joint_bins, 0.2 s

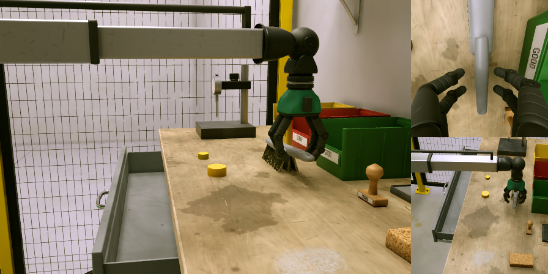R joints -51 297 310 0 -90 6, 732 846 965, 0 0 -100, 70 71 0, 51, tips 18 -33 146, 18 34 147, -18 34 147, -18 -34 147. Torso joints 881. Camera 1072 27 1178, -58 79 -20, 81 59 0

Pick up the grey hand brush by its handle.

128 130 130 128 128 131 89 128 132 128 128 124 128 128 124 128 128 132 128 128
